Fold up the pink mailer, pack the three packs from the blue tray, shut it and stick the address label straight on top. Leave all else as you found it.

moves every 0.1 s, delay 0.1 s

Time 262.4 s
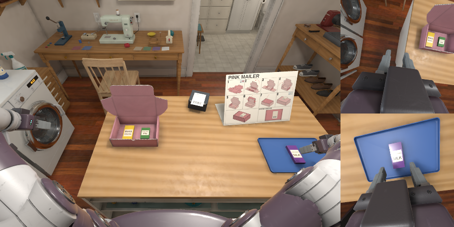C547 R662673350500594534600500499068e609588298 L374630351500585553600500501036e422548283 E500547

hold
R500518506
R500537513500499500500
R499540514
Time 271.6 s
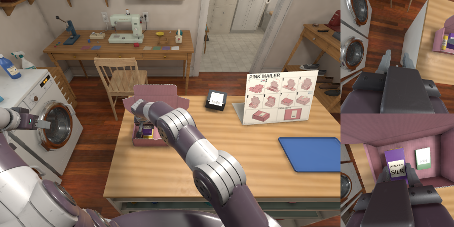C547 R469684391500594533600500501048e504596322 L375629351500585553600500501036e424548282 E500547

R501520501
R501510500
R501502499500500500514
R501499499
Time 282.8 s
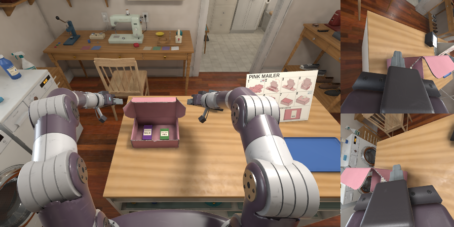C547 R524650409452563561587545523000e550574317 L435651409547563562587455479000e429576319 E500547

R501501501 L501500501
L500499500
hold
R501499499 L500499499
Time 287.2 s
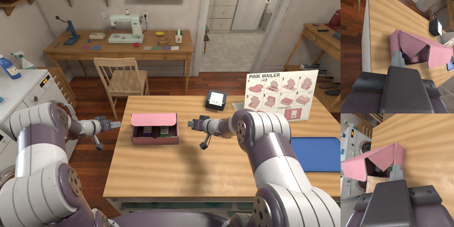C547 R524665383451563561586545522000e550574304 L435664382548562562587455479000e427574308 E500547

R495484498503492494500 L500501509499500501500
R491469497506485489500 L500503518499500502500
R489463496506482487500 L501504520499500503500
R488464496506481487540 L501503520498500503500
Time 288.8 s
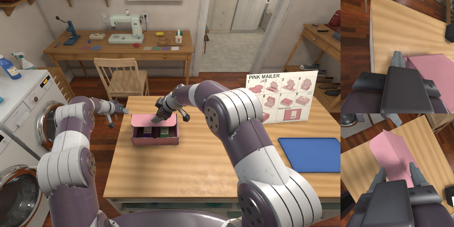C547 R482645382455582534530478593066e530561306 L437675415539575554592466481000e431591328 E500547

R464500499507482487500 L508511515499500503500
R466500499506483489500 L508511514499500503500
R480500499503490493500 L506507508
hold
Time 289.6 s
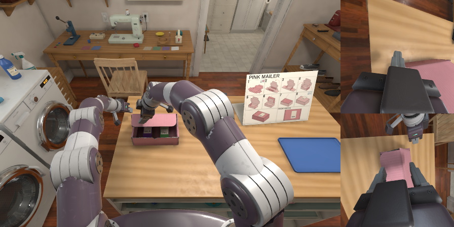C547 R466646382462587531499466594066e519565309 L440681422536577553593469481000e435600333 E500547

hold
R501498498
hold
hold
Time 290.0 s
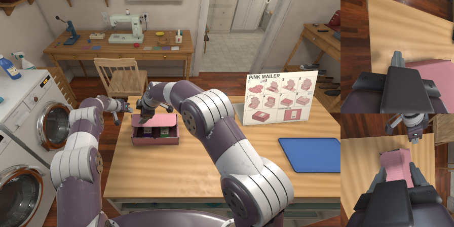C547 R466646381462587531499466594066e519565309 L440681421536577553593469481000e435600333 E500547

R501499498
hold
hold
R502505499497500500500 L514503498499503496500
R502510499493500500500 L526507497498506492500
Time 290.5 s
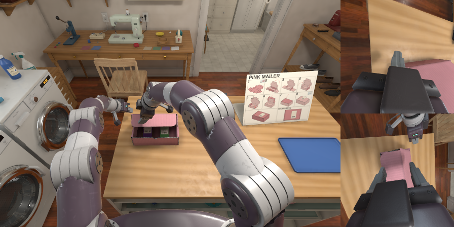C547 R466646381462587531499466594066e519565309 L441681422537577552593469481000e435600333 E500547

R501513499492500500500 L526507493498506491500
R501515499493500500500 L520505490499504493500
R501523496495500500500 L511501492
R501530494 L504499496500501499500
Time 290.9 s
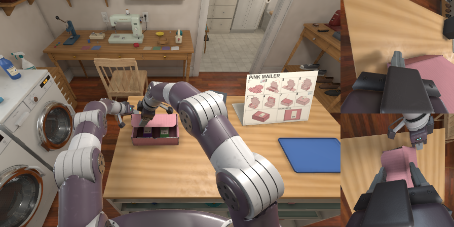C547 R466654381462590520499478597066e518571314 L451684419549573547587458475000e436604334 E500547

R501529499 L502499498
R501524506
R501517510
R501512510
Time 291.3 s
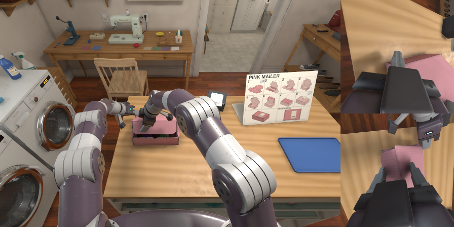C547 R466665383462590520499478598066e516578318 L451684419549573547587458475000e436605334 E500547

R501512508
R501512505
R501511500
R501511496501500500497
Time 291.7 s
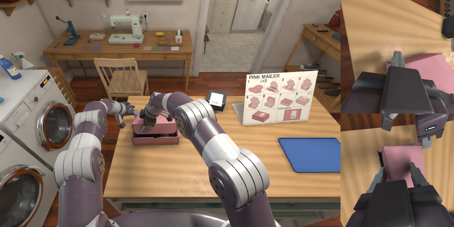C547 R466670385462590520499478598067e516582320 L451684419549573547587458475000e436605334 E500547

R501512492
R501512490499500500529
R501511486
R501509483
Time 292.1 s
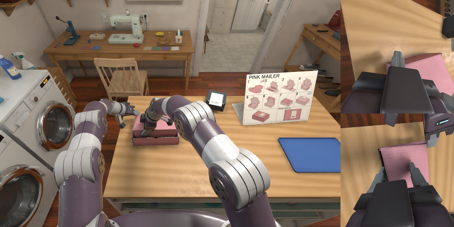C547 R466674382462590521499477597080e515583319 L451684419549573547587458475000e436605334 E500547

R501509487
R501513491
R501514495
R500514496
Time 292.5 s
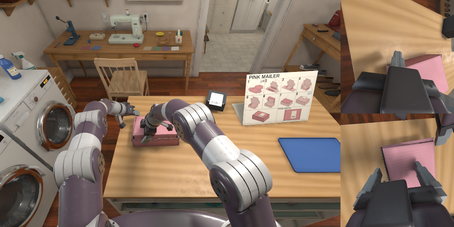C547 R466679378462590521499477597094e515584318 L451684419549573547587458475000e436605334 E500547

R500509497
hold
R501500498
hold
R501497497500500500500 L500497499
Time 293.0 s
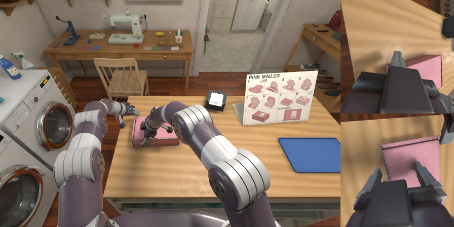C547 R466682378462590521499477597094e514585319 L451684419549573547587458475000e436605334 E500547

R502479494501500497500 L498490501502500501500
R506461491503500495460 L496481502505499502500
R520460491504500493460 L495476501506498502500
R535470494504500492460 L495477499505498502530
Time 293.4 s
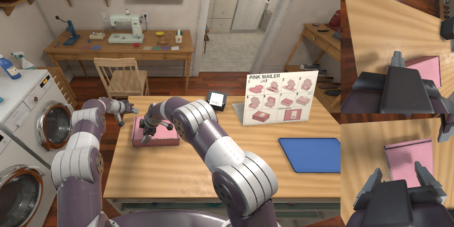C547 R468672375467591524498474597078e515578315 L449679419548572551588460474000e436602333 E500547

R545480499504500493481 L496480497503498503500
R550487501504500493500 L496484496502498504500
R552490501504500493500 L496487493499497505500
R552491500504500493500 L496489491496497506500
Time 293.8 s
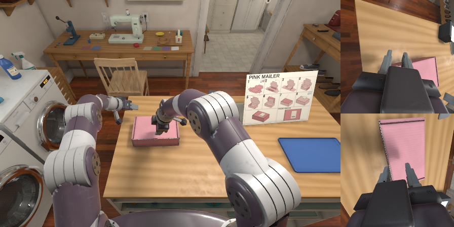C547 R489664375477593530494468595044e525565309 L446671418541573555591466476030e436591329 E500547

R552490500504500493500 L497490490495496506500
R552490500504500492500 L497492489496496505500
R552490501504501492500 L496492488496496505500
R551490501504501493500 L496492487495496506500
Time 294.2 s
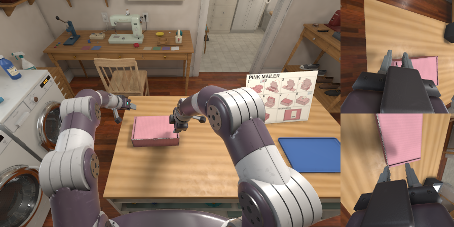C547 R511660376486592536491463592044e534559305 L444668414532579553595472484030e438583327 E500547

R552490501504500493500 L496492487495497506500
R549491500505500493500 L497493488496497506500
R531494498511501497500 L499496493
R512497497518501500500 L500498497499499501500
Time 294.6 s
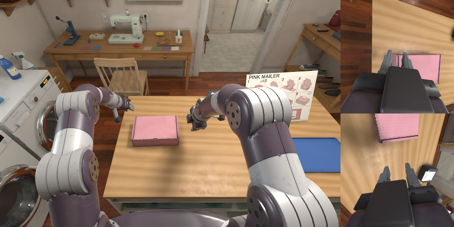C547 R529657376492589545488454588044e540556301 L443665410524583550597479489030e440577325 E500547

R502499495522500502500
R501499495522500503500
R503499496522500503500
R502499496522500503500
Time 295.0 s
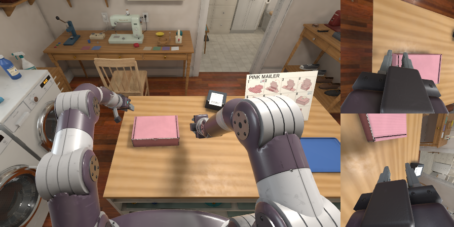C547 R530657375489570571491428569044e542558296 L443665410524584549597479489030e441577325 E500547

R501499495522500503500
R501499495520500503500
R501499497513500502500
hold
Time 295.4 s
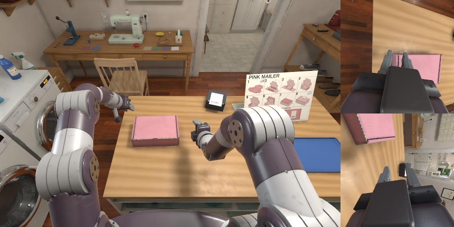C547 R530656373487548587494412547044e541564297 L443665410524584549597479489030e440577325 E500547

hold
hold
R509504518504502500500
R518509537509504501500
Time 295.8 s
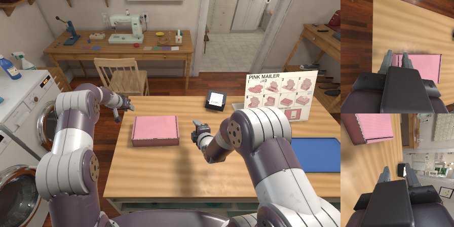C547 R530657374487546588494411546044e541565298 L443665410524584549597479489030e440577325 E500547

R522512544510504501500
R524513543510504500500
R527512541510505500500
R529511539511505501500
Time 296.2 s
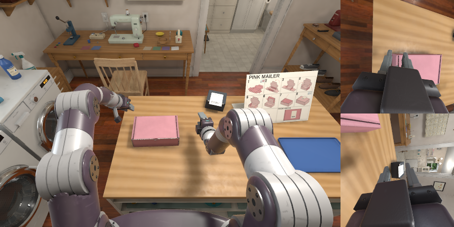C547 R540663393492533594497406533044e545578310 L443665410523584549597479490030e440577325 E500547

R530511538511504501500
R532512536510504501500e516536529 Le500503501
R534512535510505501500
R536513534510505500500
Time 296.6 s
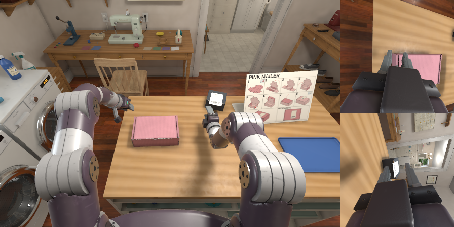C547 R555668412498516599501401516044e553597324 L443665410523584549597479489030e440577325 E500547

R538511531510505500500
R537510526509504501500
R524506515506503501500
R509502504
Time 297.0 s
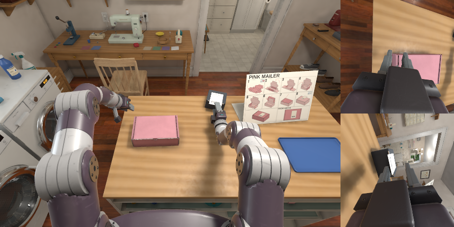C547 R568673424503504600502400504044e559613328 L443665410523584549597479490030e440577324 E500547

hold
hold
hold
hold
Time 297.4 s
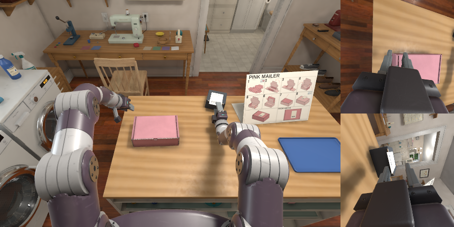C547 R569673424504503600502400503044e560614328 L443665410523584549597479489030e440577325 E500547

R500509511500500499500
R500518523
R500515525
R500507520
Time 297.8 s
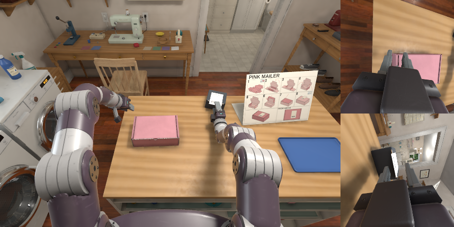C547 R569679432504503600501400503044e559624330 L443665410523584549597479490030e440577324 E500547

R500501510
hold
hold
hold
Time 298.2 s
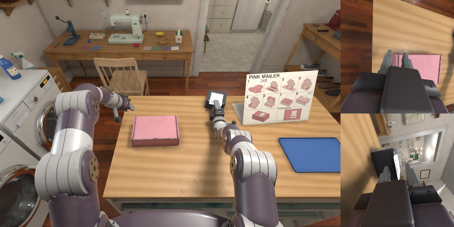C547 R569679435504503600501400503044e559626331 L443665410523584549597479489030e440577324 E500547

R500499499500500499460
R500499499500500499460 L500499499
R500499499500500500474
R500498499
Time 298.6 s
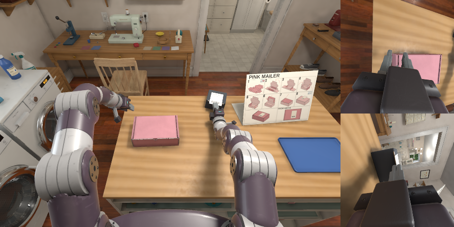C547 R569679435504503600501400503000e559626330 L443665410523584549597479489030e440577324 E500547

hold
hold
hold
R500482498 L504499497499499501500
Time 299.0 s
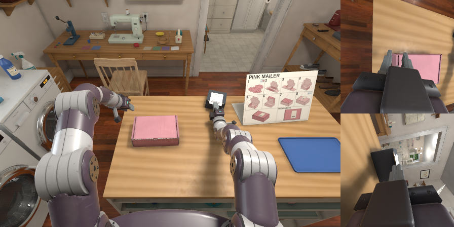C547 R569679435504503600501400503000e559626331 L443665410523584549597479489030e440577325 E500547

R497466496 L507499496499499502500
R484464490500498500500 L508498495500499503500
R470470488500497500500 L509498494499498503500
R458482487499496500500 L508499495499498503500
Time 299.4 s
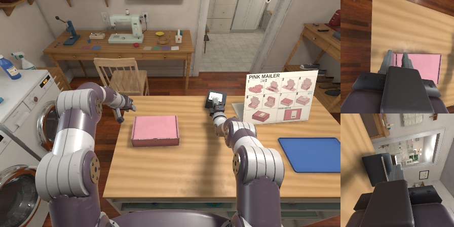C547 R562666432502504600501400504000e556611330 L446665408519585548598483492030e443575324 E500547

R450493486499495500500 L508500497499498503500
R448497484500495500500 L508501496499498503500
R448497481500495500500 L509500495499498503500
R449496479500494500500 L509499495499498503500
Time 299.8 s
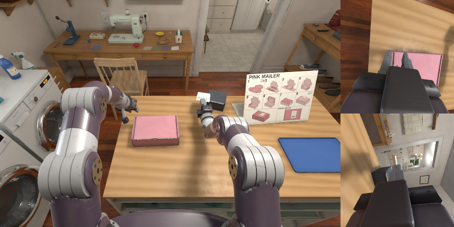C547 R543664426496505600500400505000e548606328 L449665407515587548599486495030e446573324 E500547

R450496477500494501500 L508499495499498503500
R451497474499494501500 L509499495499498503500
R453498472499494500500 L508499496499498503500
R454497470500494500500 L509499496499498503500
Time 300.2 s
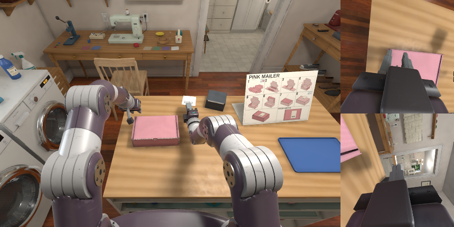C547 R522663416488506599500400506000e537600325 L453665406509588547600491498030e450571323 E500547

R455496469500494500500 L509500495499498503500
R456497466499494500500 L509500495499499503500
R458497464499494500500 L508499495499499502500
R460497463500494501500 L509499495499498502500
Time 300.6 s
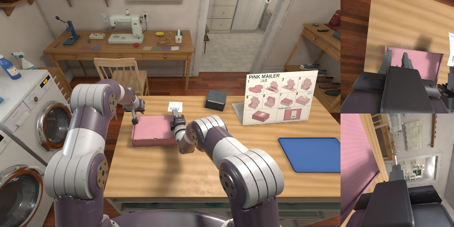C547 R503662402480507598500400507000e526596319 L457665404504589545600495500030e454570323 E500547

R462497461500494501500 L509499496499498503500
R464497458499493500500 L509499496499498503500
R468497460499494500500 L508499496499498503500
R480498475500496500500 L505499497
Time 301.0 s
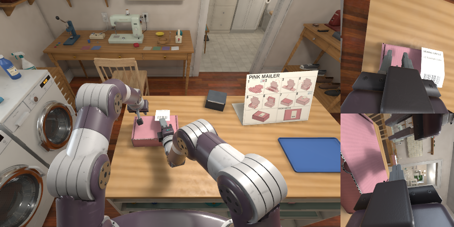C547 R488661385471509595499400509000e517592311 L461665403500590544600499503030e457570323 E500547

R493499491
hold
hold
R500509498499500501500 L516501499
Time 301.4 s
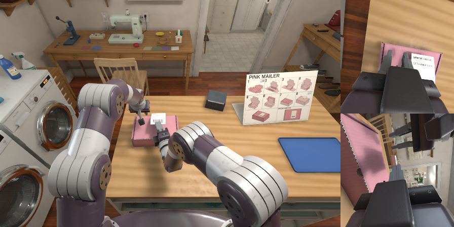C547 R484661382469509595499400509000e514591308 L461665403498590544600500504030e458570323 E500547

R501519497498500500500 L531504499
R502521497497500500500 L537506500
R502519498496500500500 L536506500
R501516497495500500500 L532509499
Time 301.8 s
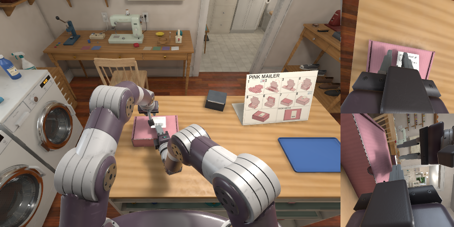C547 R484669381469512594499401512000e513595309 L474668403498590544600500504030e464572324 E500547

R501514496494500500500 L526511499
R500513496494500500500 L515515499
R500512497495500499500 L505519499
R500507498497500500500 L501519499
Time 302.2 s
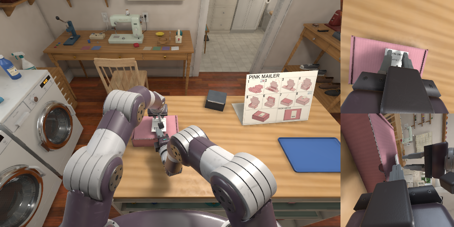C547 R485676380469520593499402521000e513598310 L482675403498590543600500504030e471579326 E500547

R500502498498500500500 L500516499
L500509499
hold
hold
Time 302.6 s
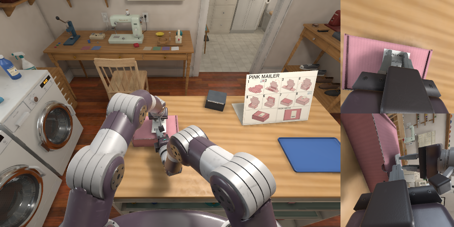C547 R485676380469522593499403523000e513597311 L483678404498590544600500504031e471581327 E500547

R500496499501500500514
R500493497502500500500
R501495486502500500500
R501497475 L500502499
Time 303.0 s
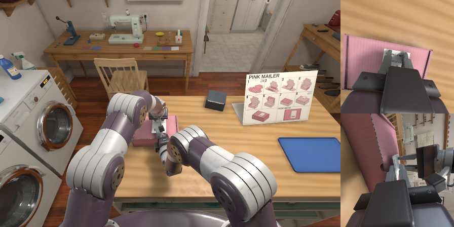C547 R485675378470520593499402521014e512597310 L483679404498590544600500504030e471581327 E500547

R501492471504500500500 L500494499
R503484471506500501500 L500486496499500500500
R513476476 L501488481495500500500
R526472482502500500530 L502498466492501500500
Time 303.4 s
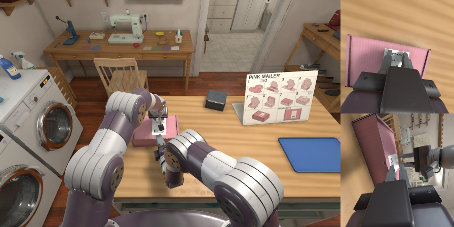C547 R486670367469516594499401516014e511594304 L483675402498591542600500504030e471579326 E500547

R539475489 L502508474494501500500
R544481495 L501514490
R529490500 L500511499
R511496500 L500503500
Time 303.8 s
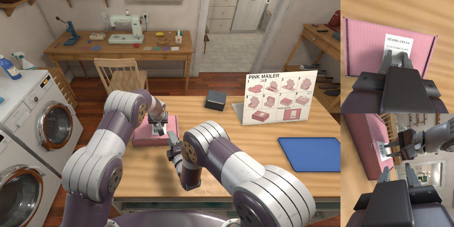C547 R501661363469515594499401516044e520584304 L483679395498593536600500503030e471577325 E500547

L499493499
L499486496
R500499499 L501488481496499499500
L502498467492499499500
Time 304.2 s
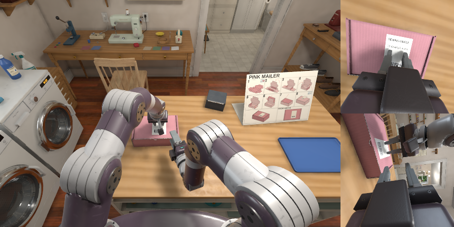C547 R503661363469515594499401515044e523584304 L483676391499594534600500504030e471573322 E500547

L501509475494500500500
L500516490
L500512498
L500504499499500500500
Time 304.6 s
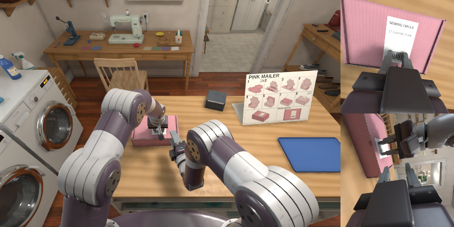C547 R503661363469515594499401515044e523584304 L483680385499596529600500504030e471574322 E500547

hold
hold
L498483498
L495466497500500500514
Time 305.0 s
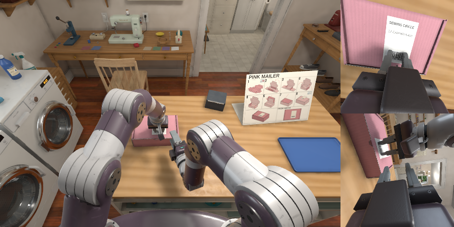C547 R503661363469515594499401515044e523584304 L483679385499596528600500504030e471574322 E500547

L482464495
L469473491
L460482489
L456488488
